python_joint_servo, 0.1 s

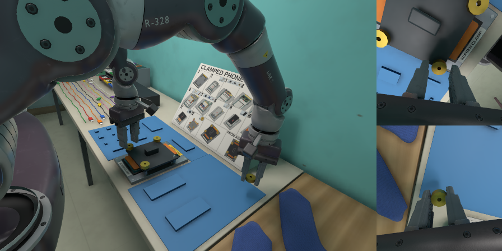R joints 5 45 21 67 0 46 -32, 554 -232 62, 1 0 -100, -46 89 0, 25. L joints -17 13 37 109 0 21 125, 357 99 66, -1 0 -100, -95 -30 0, 36. Torso joints 680. Base. Camera 137 -439 421, 58 67 -46, 78 -62 8
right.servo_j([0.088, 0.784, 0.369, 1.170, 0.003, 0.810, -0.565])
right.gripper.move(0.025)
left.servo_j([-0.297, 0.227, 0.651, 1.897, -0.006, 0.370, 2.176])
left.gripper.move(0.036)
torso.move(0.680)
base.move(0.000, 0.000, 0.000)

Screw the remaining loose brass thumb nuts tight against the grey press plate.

right.servo_j([0.038, 0.721, 0.391, 1.231, 0.005, 0.794, -0.843])
right.gripper.move(0.000)
left.servo_j([-0.295, 0.227, 0.651, 1.897, -0.006, 0.371, 2.174])
